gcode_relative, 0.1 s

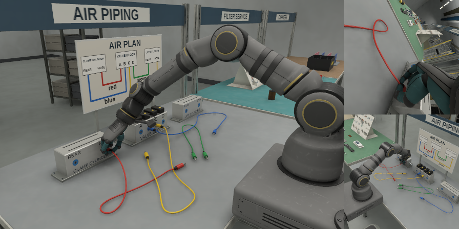R 597 186 39, 28 -3 -96, 9 100 -1, 0, tips 14 30 90, 16 46 92, 6 38 54. Base. Camera -11 650 450, 57 -74 -35, -79 -61 1

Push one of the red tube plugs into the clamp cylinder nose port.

G91 G1 X-1.9 Y-0.3 Z4.1 A0.0 B0.0 C0.0 S9.4
M100 (thumb) -0.1 -3.1 1.0
M100 (index) -0.6 4.1 0.4
M100 (middle) 0.0 -0.9 1.1
